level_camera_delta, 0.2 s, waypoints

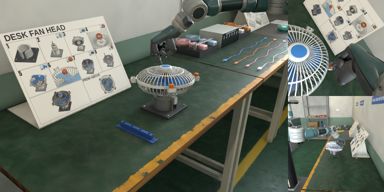R 68 347 1013, 0 100 0, -99 0 16, 0, tips 21 44 80, 17 48 124, 6 44 74, -10 40 66, -22 39 60. Base. Camera 478, 1 43 90, 100 -2 0

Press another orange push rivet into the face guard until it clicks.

R501486494500500499500t500500500i499501500m500500500r500500500l500500500 B500500500
